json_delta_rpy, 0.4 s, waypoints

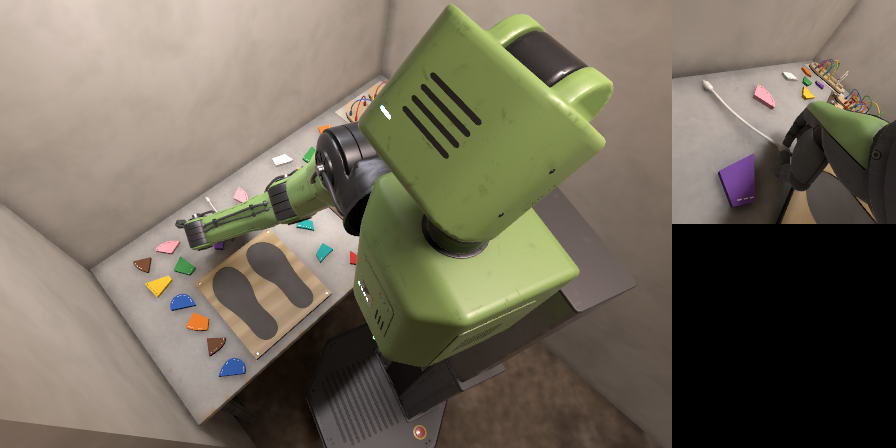R 266 -508 18, -4 -4 -100, -82 -57 5, 0, tips 17 35 105, 19 56 108, 6 44 64, -10 41 58. Base. Camera 246 138 1105, -20 -45 -87, -92 39 1

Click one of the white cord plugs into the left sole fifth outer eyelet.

{"arm": {"position": {"x": -0.5, "y": 9.7, "z": 70.4}, "rotation": {"roll": -3.9, "pitch": 2.7, "yaw": 1.4}, "thumb": {"thumb_x": 0.6, "thumb_y": 2.6, "thumb_z": -1.3}, "index": {"index_x": 1.1, "index_y": -2.4, "index_z": -1.1}, "middle": {"middle_x": 0.0, "middle_y": 0.0, "middle_z": -0.1}, "ring": {"ring_x": 0.0, "ring_y": -0.7, "ring_z": 0.6}}}
